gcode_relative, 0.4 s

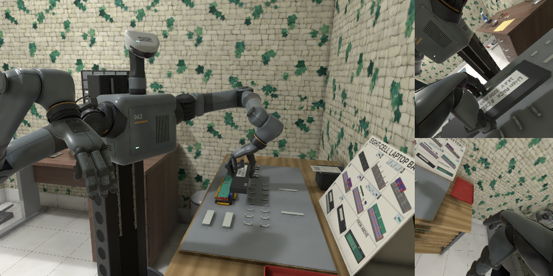R 399 -404 238, 0 -1 -100, 100 -1 0, 96, tips 17 -13 122, 29 106 123, 6 107 125, -18 107 121. L 399 207 85, 1 0 -100, 91 41 1, 54, tips 17 -9 124, 26 -79 124, 6 -78 125, -13 -42 57. Base. Camera 931 -696 461, -60 77 -22, 79 62 2

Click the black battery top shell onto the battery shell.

T2 G91 G1 X-42.7 Y-8.2 Z-17.1 A0.0 B0.0 C0.0 S38.8
